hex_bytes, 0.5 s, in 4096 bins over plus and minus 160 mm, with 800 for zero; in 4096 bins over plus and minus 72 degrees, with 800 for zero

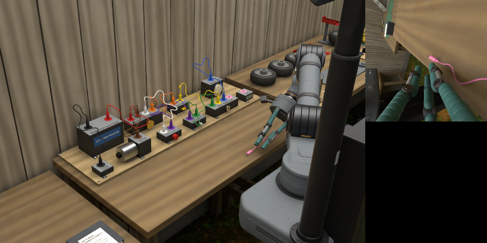R 296 891 1389, -59 56 -58, -41 41 81, 21. Base. Camera 937, 0 50 87, 100 -1 0

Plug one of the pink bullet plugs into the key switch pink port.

81090992C8247ED7E6D5B800800800
